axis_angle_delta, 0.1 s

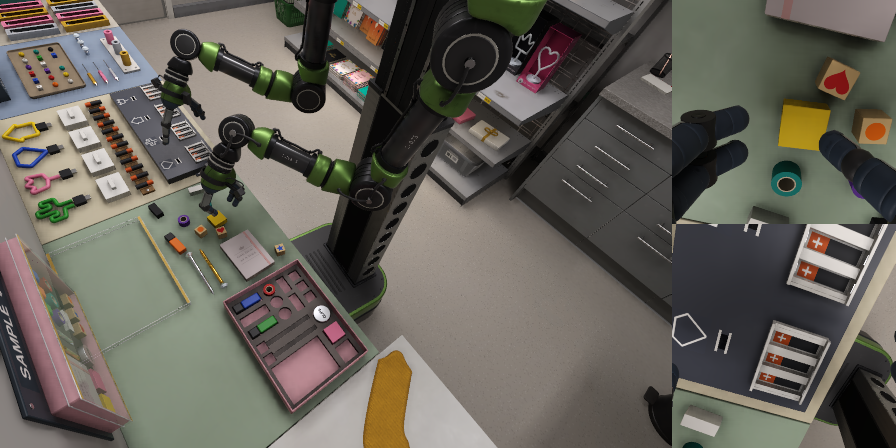R 422 -361 958, 0 0 -100, -87 -50 0, 126, tips 0 -75 146, 12 74 147, -12 74 147. L 428 -56 924, -2 1 -100, 96 26 -2, 43, tips 0 30 146, 12 -29 147, -12 -29 146. Base. Camera 612 554 1730, -43 -41 -80, -83 54 16

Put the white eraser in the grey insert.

right position: 0.0 0.0 0.0; thumb: 0.0 0.0 0.0; index: 0.0 0.0 0.0; middle: 0.0 0.0 0.0
left position: 1.9 -7.8 -0.1; rotation: -0.03 -0.05 -1.00 11.7; thumb: 0.0 0.0 -0.1; index: 0.0 0.0 0.0; middle: 0.0 0.0 0.0
base: 0.0 0.0 0.0
